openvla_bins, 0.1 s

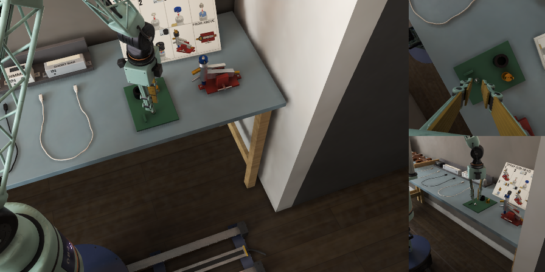R -199 -128 1431, 2 54 84, 26 -81 52, 30. Base. Camera 1210, -1 -54 -84

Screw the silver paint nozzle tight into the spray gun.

128 130 131 128 127 126 43 128 128 128
